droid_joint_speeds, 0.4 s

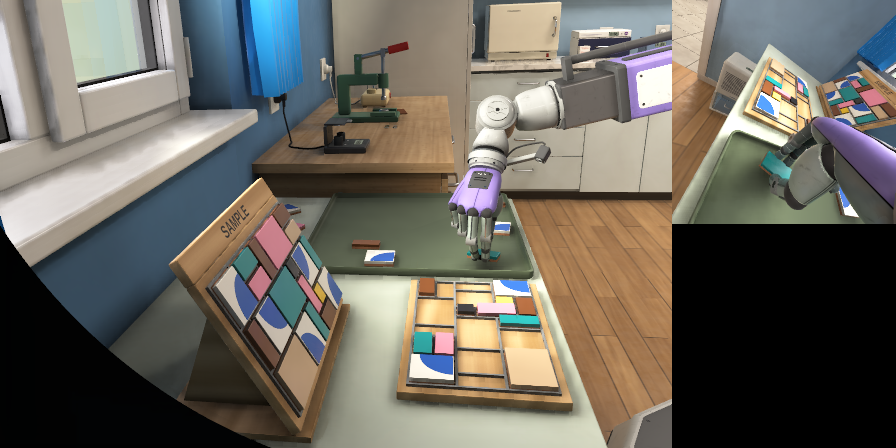R joints -3 78 72 37 -65 -76, 620 134 815, 0 0 -100, 40 92 0, 19, tips 15 31 121, 23 65 123, 6 64 123, -8 28 68, -17 30 59. Torso joints 630. Base. Camera 777 1093 1205, 9 -94 -33, -100 -8 -4

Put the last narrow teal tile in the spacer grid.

[0.00, 0.06, -0.006, -0.02, -0.05, 0.04, 0.96, 0.000, 0.000, 0.000, 0.000, 0.000, 0.000, 0.000, 0.000, 0.000, 0.000, 0.001, -0.005, 0.000, 0.000, 0.000, 0.000, 0.000, 0.000, 0.000]
